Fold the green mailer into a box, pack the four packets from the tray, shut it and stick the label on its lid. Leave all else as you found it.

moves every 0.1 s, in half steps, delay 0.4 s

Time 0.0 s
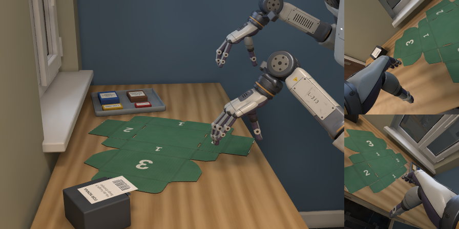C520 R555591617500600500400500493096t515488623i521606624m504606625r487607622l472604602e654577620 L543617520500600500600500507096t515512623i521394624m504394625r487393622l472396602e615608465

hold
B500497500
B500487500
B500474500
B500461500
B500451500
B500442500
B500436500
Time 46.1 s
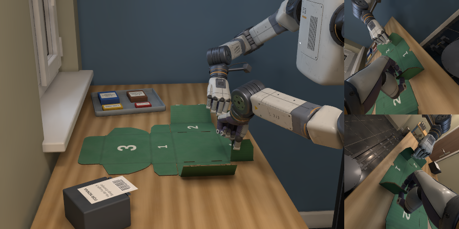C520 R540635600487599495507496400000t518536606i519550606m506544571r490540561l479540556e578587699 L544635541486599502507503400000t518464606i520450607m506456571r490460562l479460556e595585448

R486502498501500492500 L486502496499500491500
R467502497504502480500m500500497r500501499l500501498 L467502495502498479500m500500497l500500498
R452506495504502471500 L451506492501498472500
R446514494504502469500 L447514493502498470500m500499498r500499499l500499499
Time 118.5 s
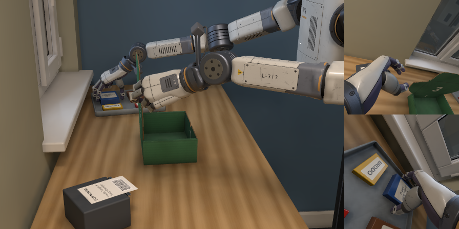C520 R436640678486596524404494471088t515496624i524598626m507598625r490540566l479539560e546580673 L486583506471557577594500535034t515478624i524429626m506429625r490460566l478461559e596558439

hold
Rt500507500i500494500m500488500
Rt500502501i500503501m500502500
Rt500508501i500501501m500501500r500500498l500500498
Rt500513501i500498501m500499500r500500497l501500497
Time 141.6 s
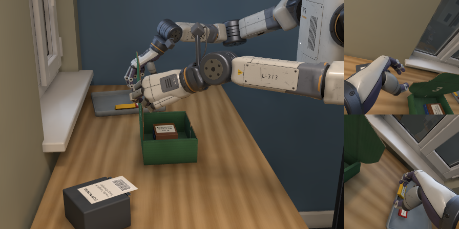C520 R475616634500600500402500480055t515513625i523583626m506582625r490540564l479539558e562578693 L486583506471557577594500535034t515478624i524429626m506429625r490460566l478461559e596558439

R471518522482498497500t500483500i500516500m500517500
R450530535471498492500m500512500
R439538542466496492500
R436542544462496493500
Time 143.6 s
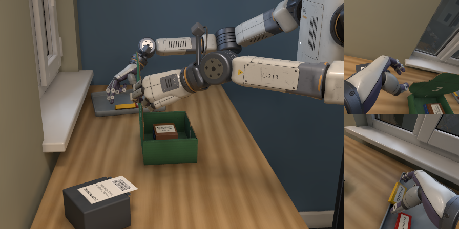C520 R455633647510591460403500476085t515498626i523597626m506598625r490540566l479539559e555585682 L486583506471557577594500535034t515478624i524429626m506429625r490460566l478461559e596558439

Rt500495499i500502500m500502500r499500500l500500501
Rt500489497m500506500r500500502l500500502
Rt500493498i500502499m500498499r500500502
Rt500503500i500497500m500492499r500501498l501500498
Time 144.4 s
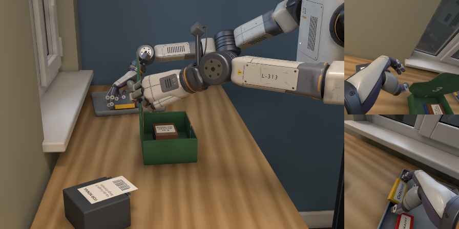C520 R455639647510591460403500476083t515497625i523596626m506594625r490540566l478539560e554587679 L486583506471557577594500535034t515478624i524429626m506429625r490460566l478461559e596558439

Rt500503501i500503500m500499500r500500499
Rt501509501i500502501m500497500r500500497l500500498
Rt501513501i500499501m500495500
Rt500510500i500496500r500500497l501500497
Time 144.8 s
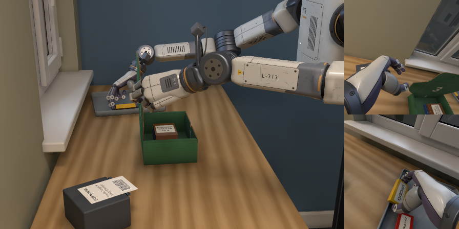C520 R455639647510591460403500476072t515503624i524589625m506589625r490540566l479539559e554587679 L486583506471557577594500535034t515478624i524429626m506429625r490460566l478461559e596558439

Rt500510500i500495500m500492499r500500497
Rr500500497l501501498
Rr500500497l500500498
Rr500500497l500500498
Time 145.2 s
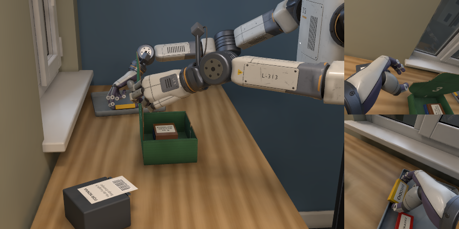C520 R455639647510591460403500476071t515505625i524590626m506590625r490540563l479539557e554587679 L486583506471557577594500535034t515478624i524429626m506429625r490460566l478461559e596558439

hold
Rt500511500r500501497l500501498
R500488500
R500466500
R507440494506502500500r499501499l500501499
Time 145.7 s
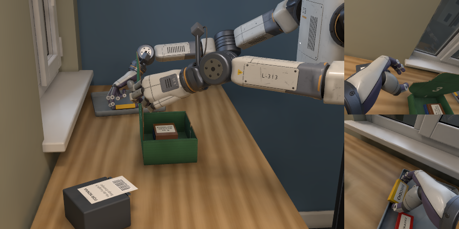C520 R455639647510591460403500476070t515504625i524590626m506589625r490540560l479540555e554587679 L486583506471557577594500535034t515478624i524429626m506429625r490460566l478461559e596558439

R521424485514504502500
R542424472524504504500
R565432458528504505500r500502499l500501499e536464559
R582448446528506505500
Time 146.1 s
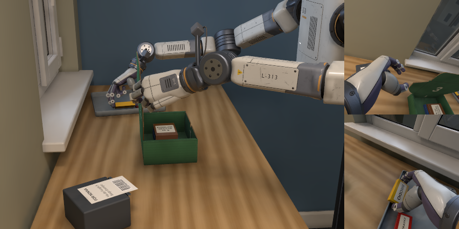C520 R455635647510591460403500476070t515505625i524590626m506589625r490541557l479540552e554586680 L486583506471557577594500535034t515478624i524429626m506429625r490460566l478461559e596558439

R594458438526506505500
R601470432524506504500
R602476428523504503500
R593482420524504504500
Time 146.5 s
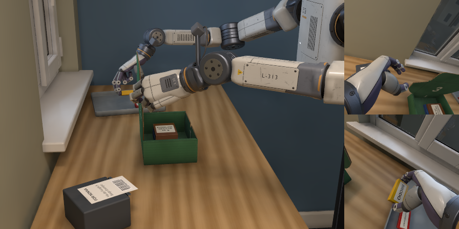C520 R464622642506597476402501479070t515505625i524590626m506589625r490543556l478542551e559581689 L486583506471557577594500535034t515478624i524429626m506429625r490460566l478461559e597557439

R583486407526504505500
R563490392524504504500
R536496383519504501500
R517498377513502501500e426524397
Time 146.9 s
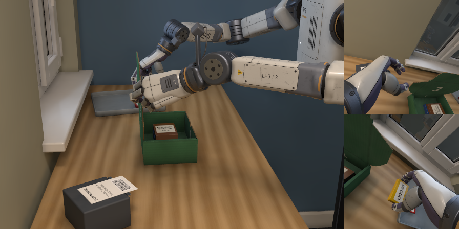C520 R482616629502600492401501484070t515505625i524590626m506589625r490543556l478542551e565578695 L486583506471557577594500535034t515478624i524429626m506429625r490460566l478461559e596557439

R509502376509502499500e431518395
R511502377506502500500
R512504375506500500500
R511506377506500500500
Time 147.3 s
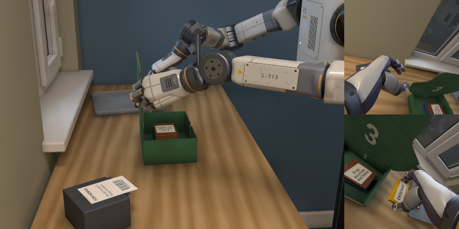C520 R492614612499600506401500486070t515505625i524590626m506589625r490543556l478542551e556582685 L486583506471557577594500535034t515478624i524429626m506429625r490460566l478461559e596557439

R510506378506500500500
R511508381506502502500e473500384
R511510387506502502500e480494389
R508510404
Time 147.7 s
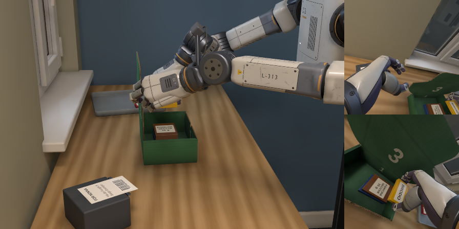C520 R494615588499599511401501488070t515505625i524590626m506589625r490543556l478542551e544586663 L486583506471557577594500535034t515478624i524429626m506429625r490460566l478461559e596558439

R506508429504500502500
R502504453
R502504468
R501504481
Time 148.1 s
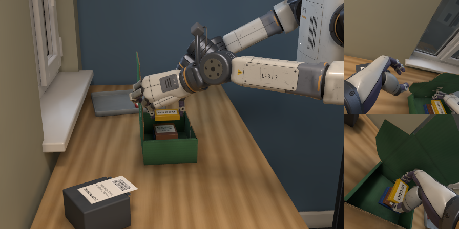C520 R496617562499599516401500489070t515505625i524590626m506589625r490543556l478542551e537586640 L486583506471557577594500535034t515478624i524429626m506429625r490460566l478461559e596558439

hold
R501500498
hold
hold
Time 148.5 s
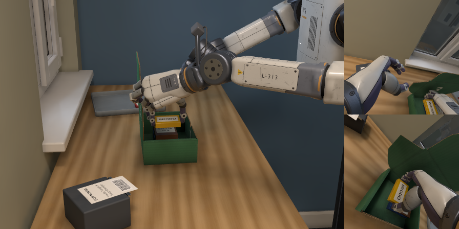C520 R496618553498598517401500489070t515505625i524590626m506589625r490543556l478542551e537586629 L486583506471557577594500535034t515478624i524429626m506429625r490460566l478461559e596558439

R504522502
R506548502
R506574502
R502580501e517528505
R502580501e516526503
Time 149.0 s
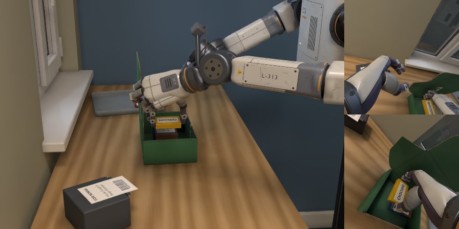C520 R497618552498599517401500489070t515505625i524590626m506589625r490543556l478542551e537586628 L486583506471557577594500535034t515478624i524429626m506429625r490460566l478461559e596558439

R502568501e514522502
R502552501500500500500
R500536500
R500518500
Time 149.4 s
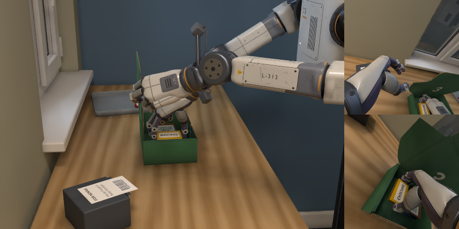C520 R497632553498598517401500489070t515505625i524590626m506589625r490543556l478542551e540591629 L486583506471557577594500535034t515478624i524429626m506429625r490460566l478461559e596558439

R500508500
hold
R500502500
hold
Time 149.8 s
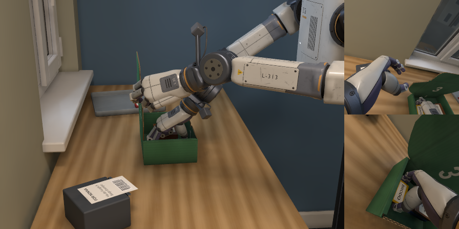C520 R498641553498598517401500489070t515505625i524590626m506589625r490543556l478542551e542595629 L486583506471557577594500535034t515478624i524429626m506429625r490460566l478461559e597557439

Rt500505500i500498500m500496500
Rt499500500i501500500m500499500
Rt500498500i500502500m500502500
Rt500496500i500505500m500504500
Rt500495500i500507500m500508500r500499502l500499501
Rt500495500i500507500m500506500r500496504l501497503
Ri500506499r500499505l501498506
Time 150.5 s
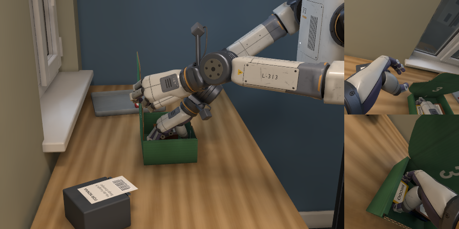C520 R498641553498599517401500489071t515503625i524590626m506589625r490543556l478542551e543595629 L486583506471557577594500535034t515478624i524429626m506429625r490460566l478461559e596557439

Rt500499500r500499503l500500504
Rr500501504l500500503
Ri500498500
R500486500r500501503l500500502
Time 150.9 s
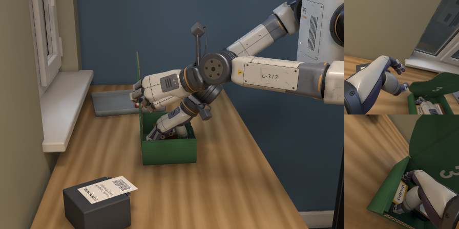C520 R498642553498598517401500489084t515498625i524597626m506597625r490541558l478541552e543595629 L486583506471557577594500535034t515478624i524429626m506429625r490460566l478461559e596557439

R500466500r500500502
R498438499l501500502
R500418500i500499500r500499501
R500408511r500499501e476464510
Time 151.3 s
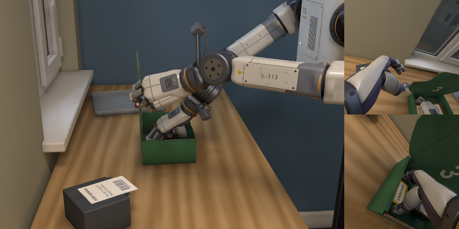C520 R498642553498598517401500489087t515496625i524600625m506597625r490541562l478540557e543595629 L486583506471557577594500535034t515478624i524429626m506429625r490460566l478461559e596557439

R498414532498498499500l500499500e477464529
R492432564
R492458596498498499500
R490480617498498499500
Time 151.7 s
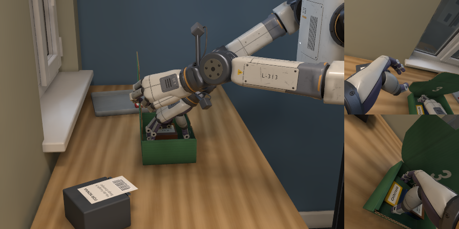C520 R497631553498599517401500489086t515497625i524597625m506597625r490541565l479540559e541592629 L486583506471557577594500535034t515478624i524429626m506429625r490460566l478461559e596557439

R488492625498498499500
R489494623499498497500e526490618
R490494622499498497500e533484616
R490496622498498499500e540480615
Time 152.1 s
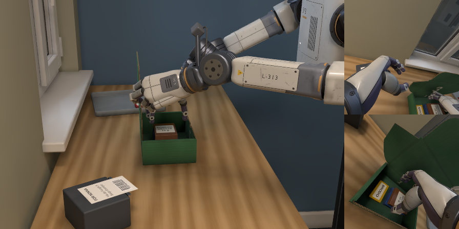C520 R497618563498599516401500488086t515497625i524597625m506597625r490540566l478539559e538587639 L486583506471557577594500535034t515478624i524429626m506429625r490460566l478461559e597558439

R490498622498498499500
R487498623498498499500
R485498622496496498500
R479502621494494498500
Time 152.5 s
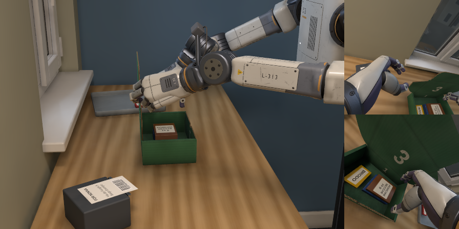C520 R495616588498599515401500486086t515497625i524597625m506597625r490540566l478539559e543586663 L486583506471557577594500535034t515478624i524429626m506429625r490460566l478461559e597557439

R469506619492494499500
R460512615492492499500e559464571
R452518614492492499500e551464559
R448522613492492499500
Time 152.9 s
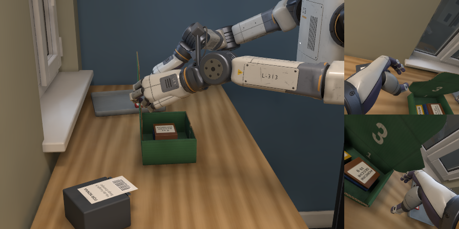C520 R493616608498599513401500485086t515497625i524597625m506597625r490540566l478539559e554582683 L486583506471557577594500535034t515478624i524429626m506429625r490460566l478461559e597558439

R448526608492492499500
R453532602492492499500
R460538589492494499500
R471540573494496500500
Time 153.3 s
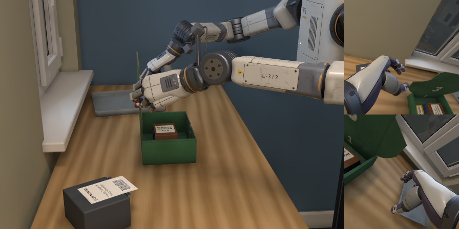C520 R486618634499600508402501479086t515497625i524597625m506597625r490540566l478539559e566575698 L486583506471557577594500535034t515478624i524429626m506429625r490460566l478461559e597558439

R481534551496496500500
R488522528
R495510511
hold
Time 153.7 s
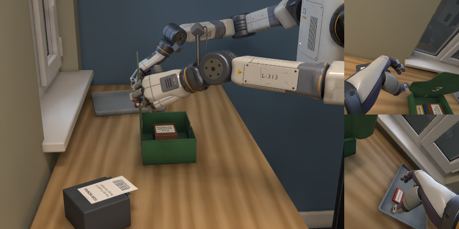C520 R477624654500600502403501474086t515497625i524597625m506597625r490540566l478539559e572573702 L486583506471557577594500535034t515478624i524429626m506429625r490460566l478461559e597558439

hold
hold
hold
R487526495t500504500i500494500m500495500
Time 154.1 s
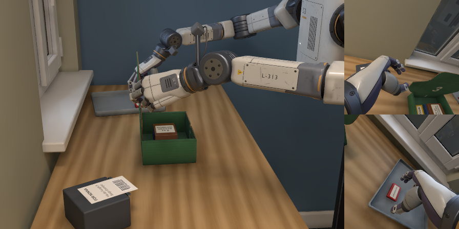C520 R475629661500600500404500472086t515497625i524597625m506597625r490540566l478539559e572573702 L486583506471557577594500535034t515478624i524429626m506429625r490460566l478461559e597558439

R476550490500502500500
R481566490t500504499m500495500
R489560495t500499500i500498500m500499500
R500540500t500505500i500497500m500497500
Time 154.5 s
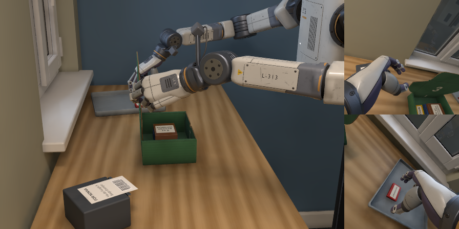C520 R475629661500600500404500472086t515497625i524597625m506597625r490540566l478539559e572573703 L486583506471557577594500535034t515478624i524429626m506429625r490460566l478461559e596558439

Rt500502500i500500501m500499500
Rt500502500
Ri500501500
hold
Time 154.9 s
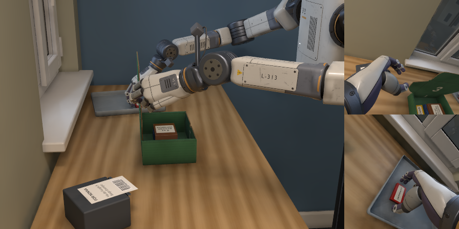C520 R471640659500600500404500473076t515500624i524590625m506592625r490540566l478539559e570578699 L486583506471557577594500535034t515478624i524429626m506429625r490460566l478461559e596558439

Rt500512500i500490500m500488500
Ri500488500
Rt500511500i500489500m500488500
Rt500500499i500501500m500499500
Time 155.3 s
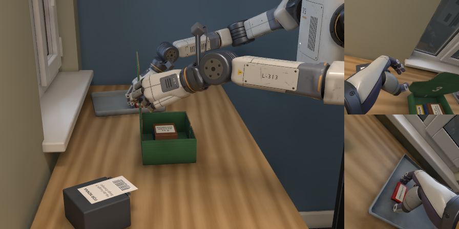C520 R472641659500600500404500473073t515503624i524590626m506591625r490540566l478539559e570579698 L486583506471557577594500535034t515478624i524429626m506429625r490460566l478461559e596558439

Rt500505500i500501500m500499500r500500499
Rt500511500i500499500m500497499r500500497l501501497
Rt500512500i499495500m500495499
Rt500512499i499493500m500493499r500500497
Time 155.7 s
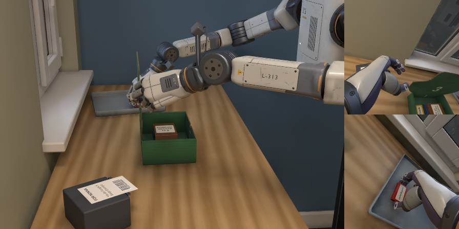C520 R472641660500600500404500473056t515510625i524581626m506581626r490540566l478539559e570579698 L486583506471557577594500535034t515478624i524429626m506429625r490460566l478461559e596558439

Ri499493499m500492498r500500497l500500498
Rl500500498
R500488500m500493499r500500497l500501498
R500466500
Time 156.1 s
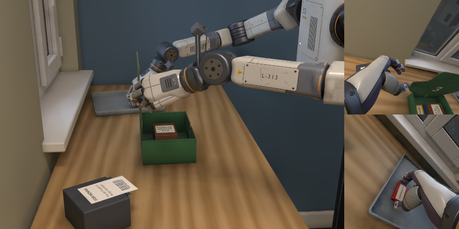C520 R471641660500600500404500473056t515512625i524583626m506582626r490540563l479540557e570579698 L486583506471557577594500535034t515478624i524429626m506429625r490460566l478461559e596558439

R502440494t501513499i500495500r500501497l500501498
R511422483500502500500e502466516
R525418463500504500500
R538422440501506498500r500501499l500501498
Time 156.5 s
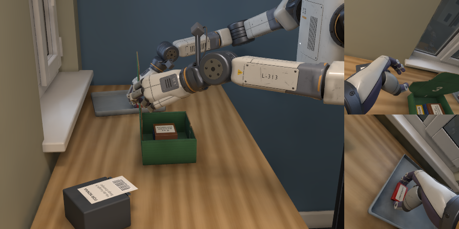C520 R471640660500600500404500473055t515511625i523581625m506581625r490540560l479540554e570579698 L486583506471557577594500535034t515478624i524429626m506429625r490460566l478461559e596558439

R552438418501508498500
R559452406500508500500
R562468400500508500500r499501499
R560476395500508500500
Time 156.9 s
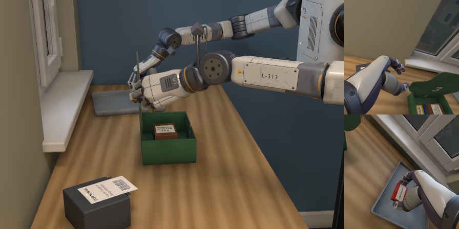C520 R474625655500600500403500475055t515511625i524581625m506581625r490541557l478541552e570574701 L486583506471557577594500535034t515478624i524429626m506429625r490460566l478461559e596558439

R553482390501508498500
R544488386499508497500
R532494383499506497500e442530436
R520498380500504500500
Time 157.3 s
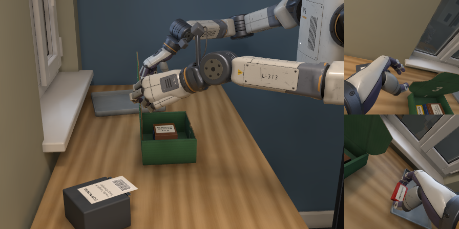C520 R485616637500600500402500480055t515511625i524581625m506581625r490542556l478542551e569573701 L486583506471557577594500535034t515478624i524429626m506429625r490460566l478461559e596558439

R513500377500502500500
R511500377500502500500
R511502377
R510504378500502500500e449518396
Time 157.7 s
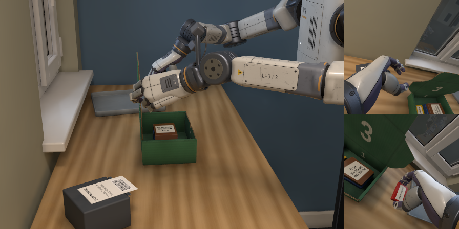C520 R493614614500600500401500485055t515511625i524581625m506581625r490543556l478542551e561579691 L486583506471557577594500535034t515478624i524429626m506429625r490460566l478461559e596558439

R510506378500502500500e455512392
R510506378e462510390
R510508383500502500500e470510392
R509510391e478508397
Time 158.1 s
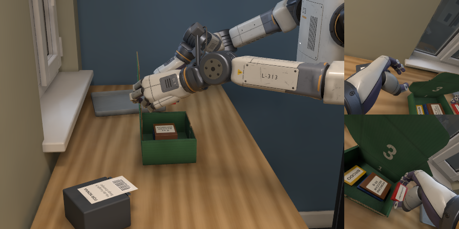C520 R495614591500600500401500487055t515511625i524581625m506581625r490543556l478542551e548585673 L486583506471557577594500535034t515478624i524429626m506429625r490460566l478461559e596558439

R508510410e486504414
R505508431
R503506456
R504504471
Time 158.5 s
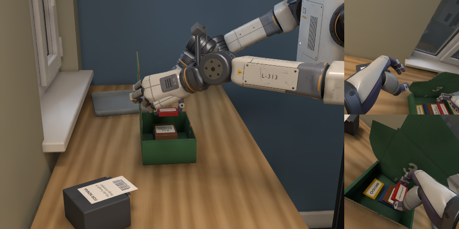C520 R497616567501600500401501488055t515511625i524581625m506581625r490543556l478542551e540587652 L486583506471557577594500535034t515478624i524429626m506429625r490460566l478461559e596558439

R503502484
R501502492
hold
hold
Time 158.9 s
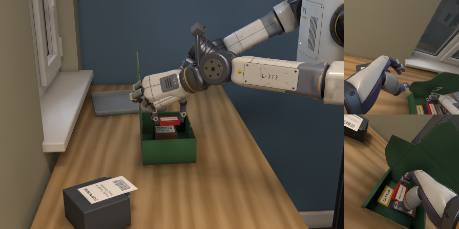C520 R497617554500600500401500488055t515511625i524581625m506581625r490543556l478542551e538588638 L486583506471557577594500535034t515478624i524429626m506429625r490460566l478461559e596558439

R500500500
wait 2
R498530499500504500500
R499560497500506500500
R501582498
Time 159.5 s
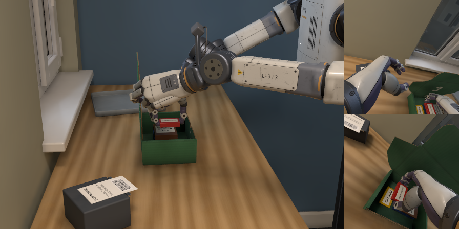C520 R498618553500600500401500488055t515511625i524581625m506581625r490543556l478542551e538588636 L486583506471557577594500535034t515478624i524429626m506429625r490460566l478461559e596558439

R500580500e518528503
R499568502e515520506
R499548502
R500526500
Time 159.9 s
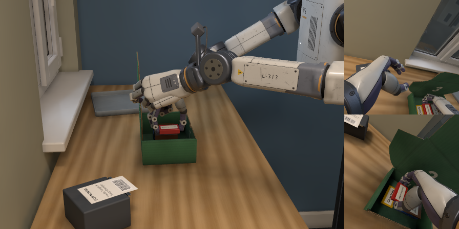C520 R497623553500600500400500490055t515511625i524581625m506581625r490543556l478542551e539590636 L486583506471557577594500535034t515478624i524429626m506429625r490460566l478461559e596558439

R500510500
hold
hold
Rt500506500i500497500m500497500
